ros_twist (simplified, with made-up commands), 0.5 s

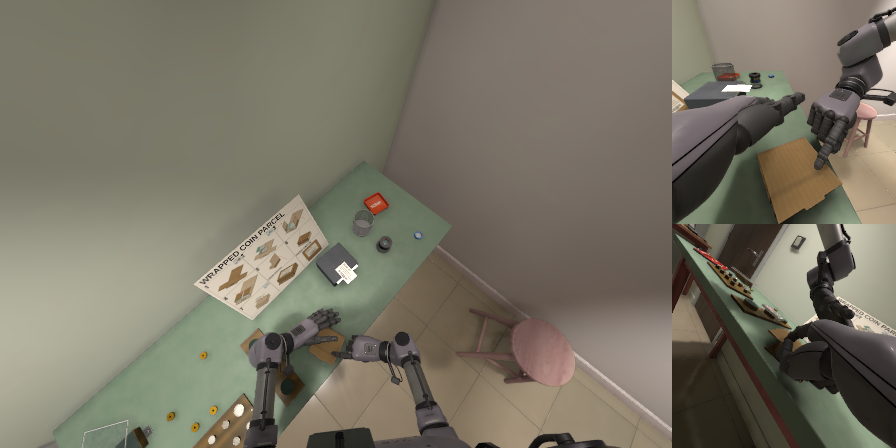R 126 -48 865, 8 45 -89, 16 88 45, 0, tips 33 78 94, 27 113 120, 5 40 64, -11 38 58, -27 36 55. L 171 40 930, -33 -51 -79, -75 65 -10, 39, tips 74 -85 87, 29 -134 108, 5 -144 110, -20 -141 101, -44 -122 86. Base. Camera 219 -6 1834, 40 -4 -91, -9 -100 0

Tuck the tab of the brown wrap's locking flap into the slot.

right_twist: {linear: {x: 0.000, y: 0.000, z: 0.000}, angular: {x: 0.00, y: 0.00, z: 0.00}}
right_gripper: {position: 0.000}
right_thumb: {thumb_x: 0.000, thumb_y: 0.000, thumb_z: 0.000}
right_index: {index_x: 0.000, index_y: -0.006, index_z: 0.001}
right_middle: {middle_x: 0.000, middle_y: 0.000, middle_z: 0.000}
right_ring: {ring_x: 0.000, ring_y: 0.000, ring_z: 0.000}
right_little: {little_x: 0.000, little_y: 0.000, little_z: 0.000}
left_twist: {linear: {x: 0.000, y: 0.000, z: 0.000}, angular: {x: 0.00, y: 0.00, z: 0.00}}
left_gripper: {position: 0.096}
left_thumb: {thumb_x: -0.113, thumb_y: 0.137, thumb_z: 0.037}
left_index: {index_x: -0.003, index_y: 0.035, index_z: 0.018}
left_middle: {middle_x: 0.000, middle_y: 0.050, middle_z: 0.016}
left_ring: {ring_x: 0.004, ring_y: 0.055, ring_z: 0.029}
left_little: {little_x: 0.008, little_y: 0.033, little_z: 0.027}
cmd_vel: {linear: {x: 0.000, y: 0.000}, angular: {z: 0.000}}
